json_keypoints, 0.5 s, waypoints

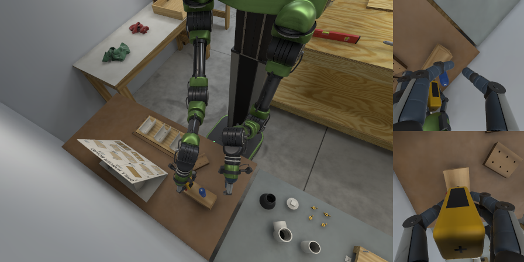R 702 138 1012, -2 1 -100, -100 -7 2, 35, tips 0 -26 144, 12 26 146, -12 27 146. L 635 306 1101, 41 7 -91, 69 63 36, 52, tips 0 16 146, 12 -16 147, -12 -90 139. Base. Camera 802 402 1907, -34 -39 -86, -62 78 -11
{"right": {"points": [703.9, 136.6, 1131.6, 729.1, 139.9, 1011.1, 674.0, 136.0, 1012.2], "thumb": [0.0, -25.7, 144.0], "index": [11.5, 26.5, 145.7], "middle": [-11.5, 26.8, 146.3]}, "left": {"points": [585.4, 297.3, 1209.4, 659.9, 328.1, 1113.5, 610.6, 283.3, 1087.5], "thumb": [0.0, 15.7, 145.7], "index": [11.5, -16.4, 146.9], "middle": [-11.5, -89.6, 138.7]}, "base": [0.0, 0.0, 0.000]}

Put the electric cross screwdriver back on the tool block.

{"right": {"points": [703.4, 136.5, 1126.4, 721.2, 139.4, 1006.1, 681.1, 136.6, 1006.8], "thumb": [0.0, -1.1, 134.4], "index": [11.5, 3.3, 136.8], "middle": [-11.5, 4.6, 138.4]}, "left": {"points": [585.2, 297.1, 1209.6, 660.3, 328.8, 1114.2, 609.5, 282.6, 1087.3], "thumb": [0.0, 26.6, 145.7], "index": [11.5, -26.9, 146.9], "middle": [-11.5, -66.6, 143.6]}, "base": [0.0, 0.1, 0.001]}
